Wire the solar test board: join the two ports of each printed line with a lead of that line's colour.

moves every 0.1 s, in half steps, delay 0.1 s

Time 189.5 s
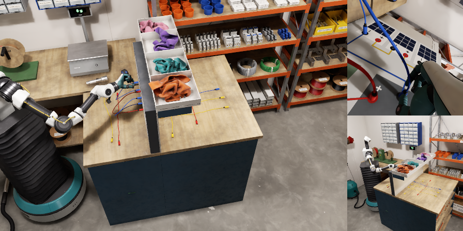C547 R426856655596521517483500599008t518530607i518564608m507543574r490541566l478539560e326859572

Ri501495500
Rt500501500i500495500
Rt500497500i500495500
Rt500496500i500495500
Rt500501499i500498499r500500499
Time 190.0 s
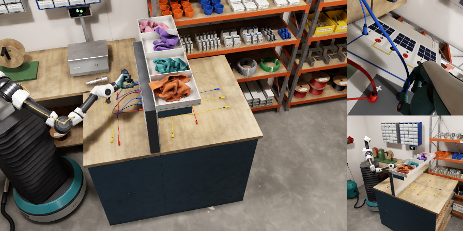C547 R426856655596521517483500599000t518534607i519555608m507543574r490541566l478539560e326859571

R498494501t500508497i501494496m500500498r500500497l501500498
Rt501513494i502491493m500500497l501500497
R504496501t501513494i502489493m500500497r500500497
R511498502t501513494m500500497r500500497l501500497
R518498502m500500497
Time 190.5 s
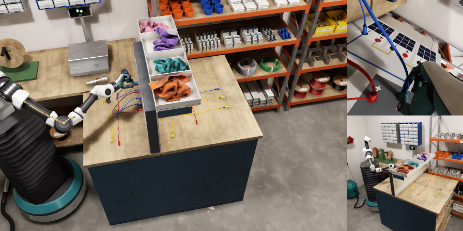C547 R426856655596521517483500599000t518535606i520554608m507543571r490541563l479539557e326859572

R522500501i501488493m500500497r500500497l500500498
R523502500m500500497r499500497l500500498
R528504501
R534504500m500500497r500501497l500501498
R539504501
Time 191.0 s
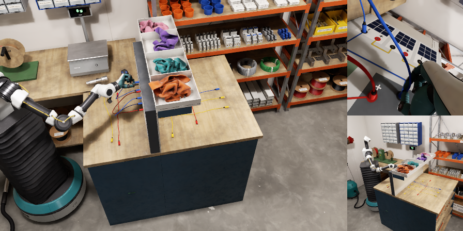C547 R428856655596521517482500598000t517535605i519555607m507543567r490540559l479539554e327859575

R539504501
Rm500501498r499501499l500501498
hold
hold
R517502500t501506499i501492498l501500500
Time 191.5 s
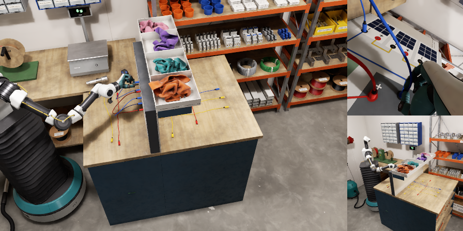C547 R428856655596521517482500598000t517536603i519556606m507544563r490542557l478541551e327860577

R502500499t500500501i500499500m500499501r501500500l500499501
R500498500t500497501i500502500
R500498500t500496500i500504500l500500501
R496492499500504500500
R489484500503510501500
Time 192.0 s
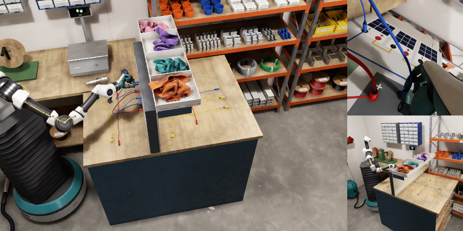C547 R428856655596521517483500598000t517535603i519557605m507543564r491542557l478540552e327859574

R478476497504516505500t500501500i499502501
R469474492506524506500t500500501i499502501m500500503r500499502l500500502
R463476481509532507500i499503501m500500506r499499502
R461486469510538509500t501498502m500500506r499499506l501498505
R459498451512546510500m499500506r500499504
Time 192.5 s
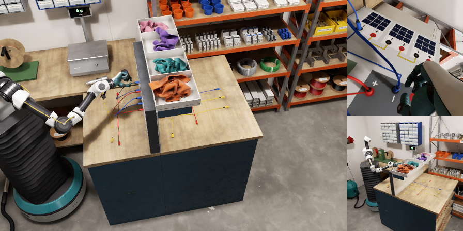C547 R422852651597526498504494600005t517532605i518562607m507543568r490541559l478541554e325861573

R459514434515550512500i500501501m499500505l501499504
R460530419516556513500t500499501m500500502r500500502
R460544408514558514500m500501502r500500502l500500502
R461558404514558514500r500500502
R463566403513554512500r500500502
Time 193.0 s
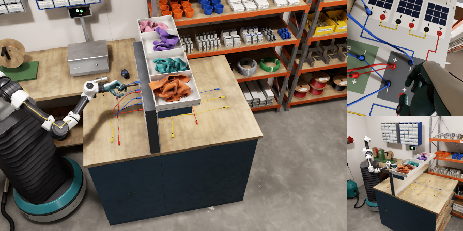C547 R412860630582540459550485586008t517531606i518563608m506543573r490540564l479539559e321862565

R461574406513552512500
R459580411513550512500
R455586416512548515500
R454590421512546515500
R452596426511546513500
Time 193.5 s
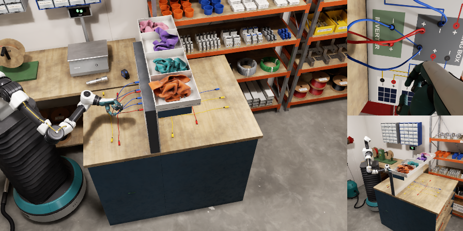C547 R402878608556552436580483557008t517531606i518563608m506544574r490540565l479539559e315863556

R450600433511546513500
R454600442511548513500
R459598451513550512500
R472580470510542511500
R486550486507530508500
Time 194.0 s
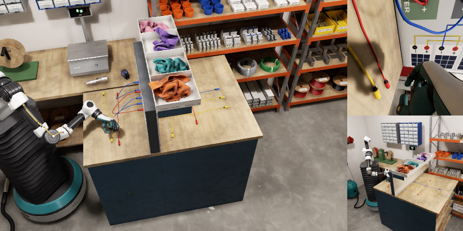C547 R388908589516566427599490512008t517531606i518563608m506544574r490540565l479539559e305873559

R495522498504516505500
hold
hold
R498496501500500500500
R498498501
R500506500
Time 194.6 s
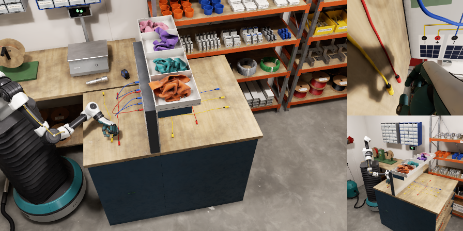C547 R386913588506568427600493502008t517531606i518563608m506544574r490540565l479539559e304877565

R500514500
R498522501
R498526501
R498528501
R499526503
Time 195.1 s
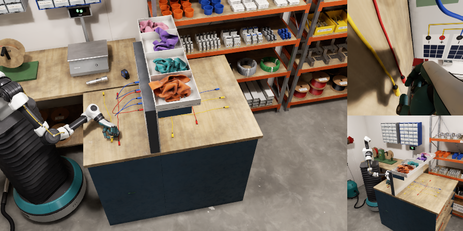C547 R386917588506568427600493502008t517531606i518563608m506544574r490540565l479539559e302879566

R499520503
R498512501
R498504501
hold
Rt502499501
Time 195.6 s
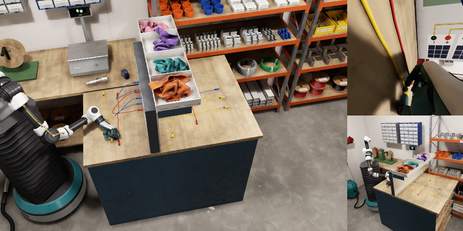C547 R386922588506568427600493502008t516531606i518564608m506544574r490540565l479539559e301881568

hold
Rt502504501i500495500
hold
Ri501495500
Rt502503500i501494500
hold
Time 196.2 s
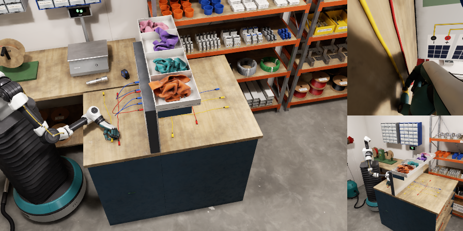C547 R386922588507568427600493502003t516534606i518560608m506544574r490540565l479539559e301880568

R497504499t502501498i501495497
Rt503512493i503487491m500500498r500500498l500500498
Rt504521486i505479484m500500497r500500497l501500497
R496502499t504524484i504478483m500500497
R494490500t503524484i502477483m500500497r500500497l501501497
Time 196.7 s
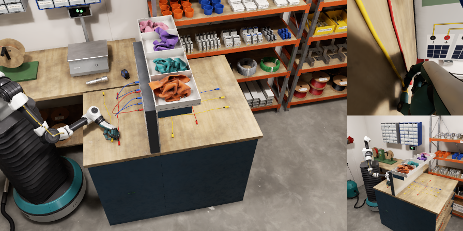C547 R387922588507568427600492502001t518535606i520558607m506544572r490540563l479539557e301880568

R491466499496498501500t504525483m500500497r500500497
R476420504487488498500t504523484i505477484m500500497l500500498
R460382508476476498500t503520487i504480487m500500497r500500497l500500498
R461358514463470498500t502515490i503484490m500500497l500500498
R469350520454468497500t502516490m500500497r500501497l500501498
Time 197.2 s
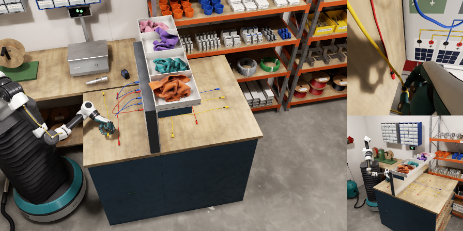C547 R382904589516559421599493515001t517535607i518558609m506544567r491540559l479540554e302876561

R481346524452472496500t503518488i504482488m500500497l500501498
R489348523454478496500t503521486i505480486m500500497
R495348521455484493500t503523483i505478483m500501498r499501499l500501499
R496350518457488492500t504525481i506476481l500501499
R495348517457492492500r499501499
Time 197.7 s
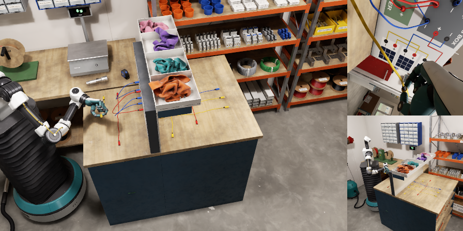C547 R379864593536523410593499537001t517535607i518558608m506544563r490541557l478541551e309869558

R495346515457496492500r500502499
R491348512457502494500t503525481
R489350510457506494500
R486354509457508494500
R482366509460510495500
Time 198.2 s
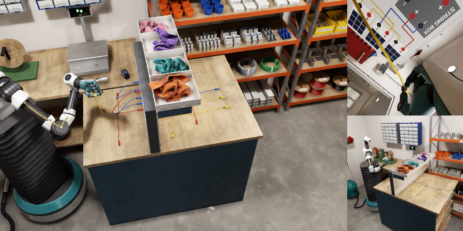C547 R377823596537487408593508536001t518535607i518558608m506545563r490543556l478542551e320864567

R479386508464514496500
R479412508471514496500
R484440508478512497500
R488458507483510500500
R490474508487508500500t502524482i505477482
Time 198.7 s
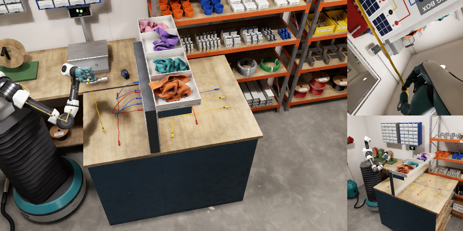C547 R373800597527464411596513524001t518535607i518558608m506545563r490543556l478542551e326863582

R490484508491506499500t501520486i504481486m500501499r500501499l500501499
R492490507493504498500t501516489i503484489m500501498r500501498
R495496510494504500500t500512492i502488492
R496512525495500504500r499500500
R499532543496496508500m500500501
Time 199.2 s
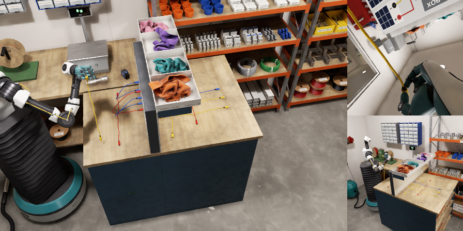C547 R371796599522456413597515517002t516535606i518558609m506546561r490544554l478543550e325865587

R501548561498490513500
R505560573498486518500
R511568583497482522500m500499501r500500501l501499501
R518576589498478529500t503511494
R527582599501470538500
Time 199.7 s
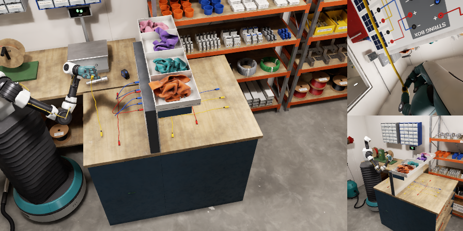C547 R374812617539459417591530528002t515535606i518558609m506545562r489543555l478542550e313877605

R537584601504462545500t503513493i503486491
R548584604510456550500t502516491i503484490
R556582601516454550500t503518489i504482488
R561582597522456548500t503521487i504480486
R563584596525456544500t504523485i505478483
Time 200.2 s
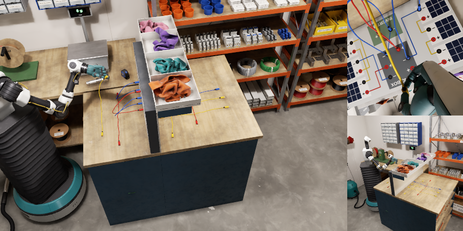C547 R388836645576489436557558558002t516535606i519558608m506545563r490543556l478542551e302879622

R561588593528460541500t504525483i505476481
R560592589531464538500
R556600584535468536500
R553604581536470536500t505525482
R551612575541472536500
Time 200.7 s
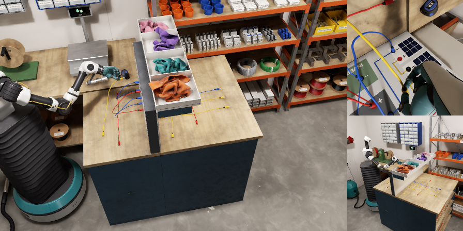C547 R404863670589531466514552584001t516535606i519558609m506545563r490543556l478542551e309874624

R549612570545474537500
R546608558552478538500
R542590544554482538500
R532552524545488530500
R522518509533494520500
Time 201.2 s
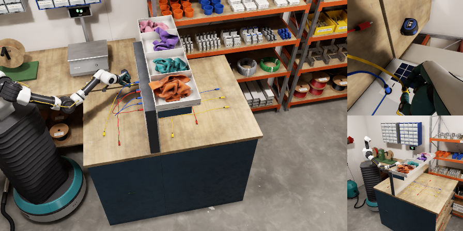C547 R415892688576565503485512598001t516535606i519558609m506545563r490543556l478542551e318867621

R511498500519498510500
Rt505523484i505477481
Rt504519487i504480485m500501499r500500499l500501499
Rt504515491i503484489m500501498r500501498
Rt503511494i502488492
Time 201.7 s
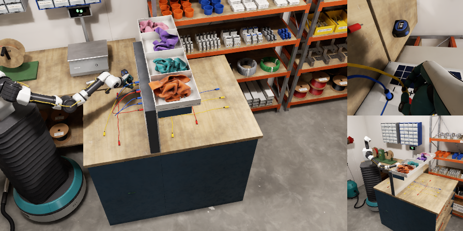C547 R417893689571569512483500599002t516535606i519558609m506545562r490543555l478542550e321864619

Rr500500499
R499494496m500500501r500500501
R499492496
hold
hold
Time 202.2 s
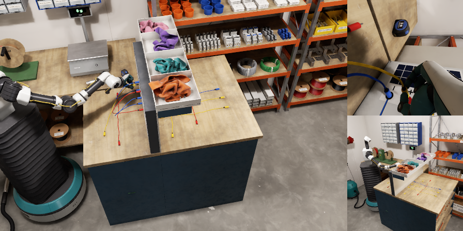C547 R418893689571569512483500599002t517534607i518557608m506546562r490544555l478543550e322864619

hold
R500496500501498502500
R504496501499496504500
R509494501498496507500t502512493m500499501r500499500l501499501
R507496502498496507500
R504496501
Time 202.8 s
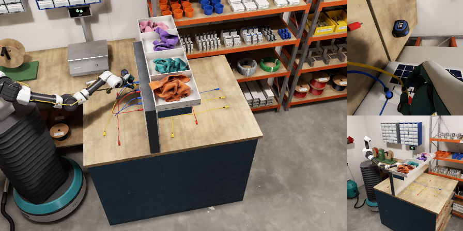C547 R419893689568572513481500598002t517534606i518557608m506546562r490544556l478542550e324861620

R502496499
R504494501
R507494502
hold
hold
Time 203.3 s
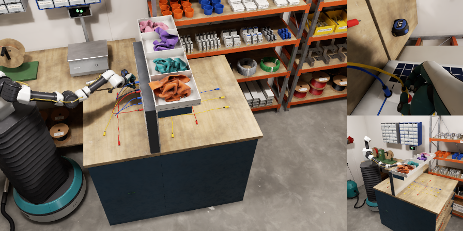C547 R421893690567573514480500598002t518534606i519557608m506545563r490543556l478542551e326857623

hold
hold
R500494500
hold
R503494501t501514492i503487492
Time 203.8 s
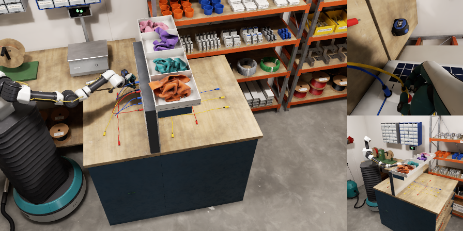C547 R422893690567573514480500598002t518534606i519557608m506545563r490543556l478542551e326856623

R504496501500502500500t501516490i503485490
R504496501t501519488i504483488
R504496501t501521486i504481486
Rt502524484i505479484
Rt502526482i505477482
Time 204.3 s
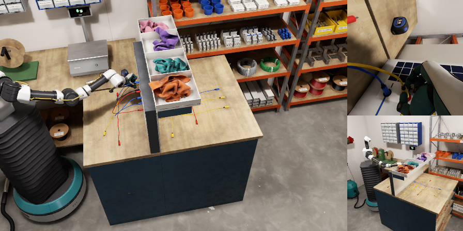C547 R423893690567573513481500598002t519534606i519557608m506545563r490543556l478542551e326854625

hold
hold
R502496499501500497500
R504496499
R506496498
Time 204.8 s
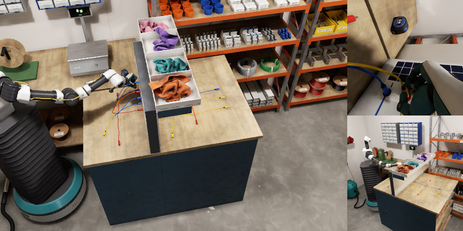C547 R423893690568573513481500598002t519534606i519557608m506545563r490543556l478542551e326854625

R506496500
R506496500499500498500
hold
hold
R502496499t500514492i502487492
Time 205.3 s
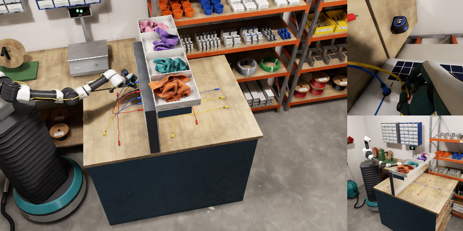C547 R423893690568572513481500598002t519534606i519558608m506545563r490543556l478542551e327853625

R497496499499500496500t499500500i500499500
R493498498496498482500t500498500i499502500
R487500500492496467500t500495502i498504500
R485500499491496458500t500493501i498507499m500499503r500499502l500499501
R482500498491496457500t500494501m500500506r500497503l501498505
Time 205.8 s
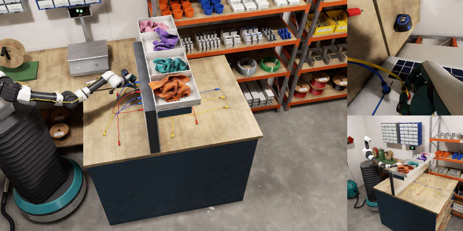C547 R423893690576564512480505598005t518532607i519559608m506545563r490543556l478542551e323860622

R482498498491496457500t499499499m500500506r500498506l500499504
R484500497491496457500i500501500m500500506r500499504l501498504
R484502497491496457500t499502499m500499505l500499505
R485502499491496458500m500499504r500500502
R489498500495498474500m500500502r500500502
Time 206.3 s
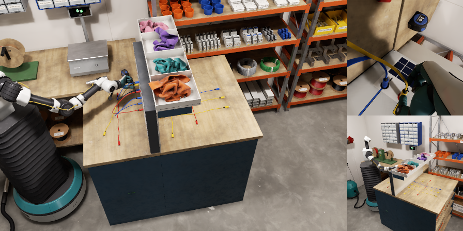C547 R421893690594531511481521596011t518529607i518565607m506544571r490541561l479539556e314872618

Rm500500502r500500502l501500501
R497494499499500498500m500500501r500500502
R497496499r500500502
Rr500500502
Rt500505500i500495500
R499496498
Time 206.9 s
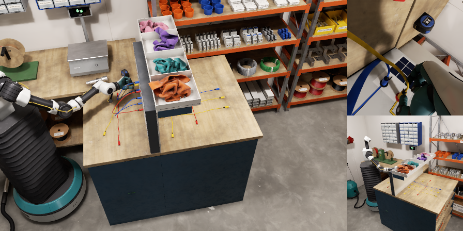C547 R420892690597520512483526595010t517529606i518565607m506543574r490540565l479539559e312874617

hold
Ri500495500
Rt500501500i501495500
Rt500501500i501495500
Rt500502500i501495500
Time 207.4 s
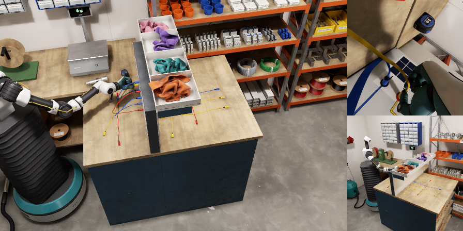C547 R420893689597520512483526595002t517534606i518559608m506543574r490540566l479539559e312874617

Rt500503500i500495500
R498496501t500501500i499500500
Rt501504497i501495497m500500499r500500499
R502494499t501509494i502491494m500500497r500500497l500500498
R506492500t502513493i503487492l501500497
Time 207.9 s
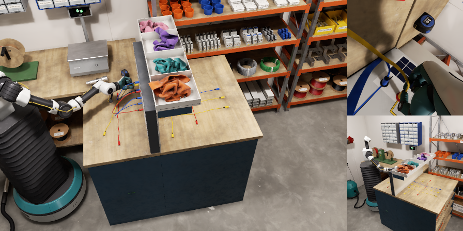C547 R420893690597520512483526595000t518535606i519555608m506543574r490540565l479539559e312874617

R513492500m500500497r500500497
R519492499m500500497r500500497l501501497
R525492499m500500497
R526494501m500500497r500500497l500500498
R530494500m500500497r500500497l500500498
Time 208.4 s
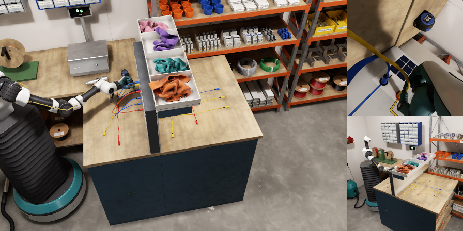C547 R422892690597521512483525595000t519535605i519555607m506543569r490540561l479540555e313872619

R536494500
R540494500m500500497r500501498l500501498
R540494500
hold
Rt500512497i502486496m500501498r499501499l500501499
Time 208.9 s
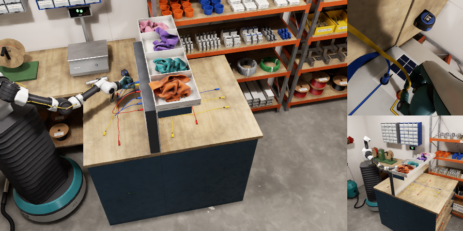C547 R422892690597521512483525595000t519536603i519556605m507543564r490541558l479540552e315870620

hold
R536494500t500509498i502489497m500501499r500501499
R519496499t499503499i499496499m500500501r501500500
R503500497t499499500i498501500m500499501l500499501
R499500498t498496500i496503500m500499501r500499501
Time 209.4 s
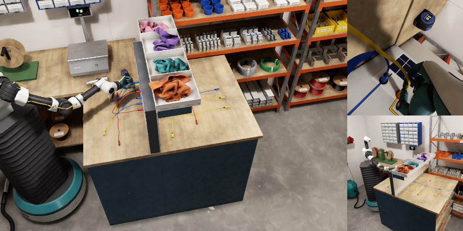C547 R422892690597520512483526595000t520536603i521556605m507544563r491542557l478541551e315871620

R499496498i499503500
R491486499499502504500
R483474500498506513500i499503502
R468454493498514529500t500500501i499503502m500500501r500500501
R454440478495524538500t499500502i499503502m500500505r500499503l501500502
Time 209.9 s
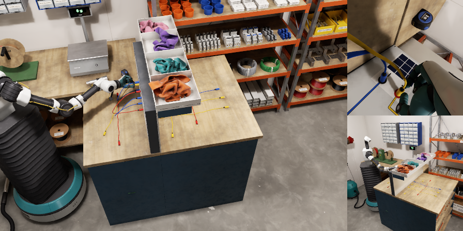C547 R421889689596527509484525596005t519532603i518560605m507544564r490541558l478540552e314872618

R446438456494532543500t499499502m500500506r500499506l501498503
R443444436496540542500t499499502i500502501m500500506l501499505
R440456417495546540500m500500505
R440466405494552536500t500499501m500500502r500500502l500500503
R440482394496556531500m500500503r500500502
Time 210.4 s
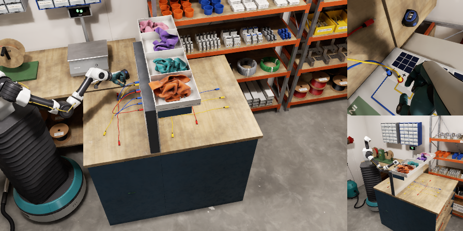C547 R406877673578559478506527596007t518531606i518563607m507543572r491540564l479539557e314873616

R440494388496560525500l500500502
R444508386496562518500
R446518386496562512500
R449530389498562505500
R450540391498564501500
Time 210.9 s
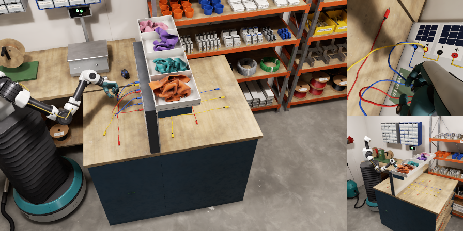C547 R391880643545569444549533581008t518531606i518563607m507543574r491540566l479539560e314876603

R454548396499564496500
R457554401498564490500
R460560406499562485500
R464560417499560479500
R468560431499558475500
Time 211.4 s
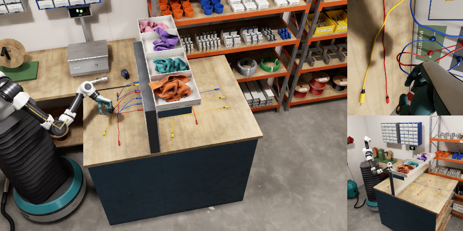C547 R379894616514568428587526541008t518531606i518563607m507543574r491540566l479539560e308880584

R472564442501556472500
R479560454502554470500
R486554467501550468500
R491540482500540470500
R495526493501526478500
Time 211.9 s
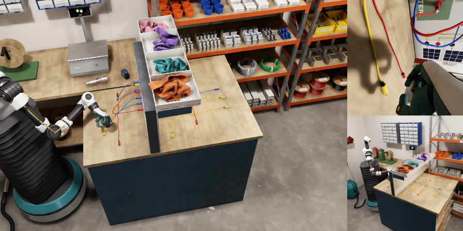C547 R373910603496568427600500494008t518531606i518563607m507543574r491540566l479539560e298885581

R497510499500512489500
R500502500501504496500
hold
hold
hold
hold
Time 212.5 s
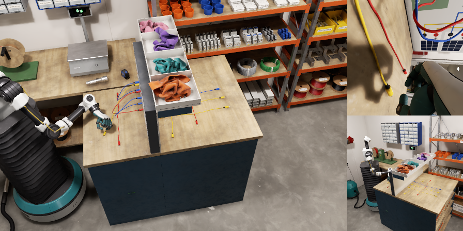C547 R373912603495568427599493486008t518531606i518563607m507543574r491540566l479539560e297887584

R497496503
R497498503
R499498503
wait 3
R498506501
R498514501
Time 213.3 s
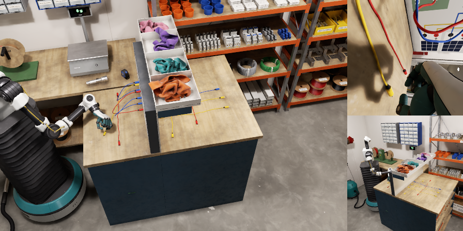C547 R373912603495568427599493486008t518531606i518563607m507543574r491540566l479539560e297887584

R496522501498502501500
R497526499
R498528501500502500500
R498528501
R498520501
